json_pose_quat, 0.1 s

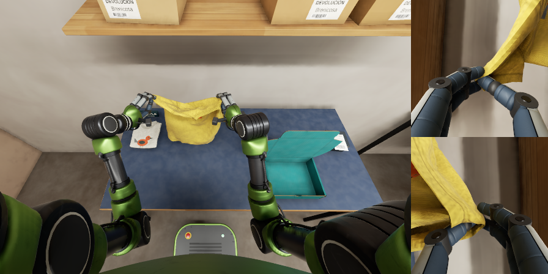R 598 -63 480, 94 34 -9, 9 2 100, 0, tips 0 -7 147, 12 6 148, -12 4 148. L 598 221 480, 90 -42 -6, -5 2 -100, 0, tips 0 6 143, 12 -2 146, -12 -3 146. Base. Head 0 58. Camera 102 1 980, 53 0 -85, 0 -100 0
{"right": {"position": [0.598, -0.063, 0.480], "rotation": [0.386, 0.428, 0.602, 0.553], "gripper": 0.000, "thumb": [0.000, -0.007, 0.147], "index": [0.012, 0.006, 0.148], "middle": [-0.012, 0.004, 0.148]}, "left": {"position": [0.598, 0.221, 0.480], "rotation": [0.368, -0.390, 0.614, -0.580], "gripper": 0.000, "thumb": [0.000, 0.006, 0.143], "index": [0.012, -0.002, 0.146], "middle": [-0.012, -0.003, 0.146]}, "base": [0.000, 0.000, 0.000], "head": [0.002, 1.012]}

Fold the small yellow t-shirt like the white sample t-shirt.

{"right": {"thumb": [0.000, 0.013, 0.136], "index": [0.012, -0.011, 0.140], "middle": [-0.012, -0.012, 0.140]}, "left": {"thumb": [0.000, -0.023, 0.123], "index": [0.012, 0.023, 0.130], "middle": [-0.012, 0.023, 0.130]}}
